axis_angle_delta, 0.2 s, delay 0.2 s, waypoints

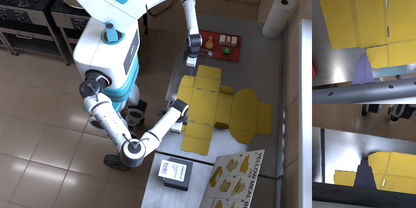R 402 -171 873, 0 4 -100, -1 100 4, 0. L 397 192 874, 0 -4 -100, 2 -100 4, 0. Base. Camera 474 -759 2185, -14 47 -87, 97 25 -2

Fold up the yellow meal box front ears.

right position: 0.1 1.6 3.0; rotation: -0.96 -0.01 0.27 2.2; gripper: 0.0
left position: 0.0 -1.6 2.8; rotation: 0.99 0.04 -0.14 1.7
base: 0.0 0.0 0.0
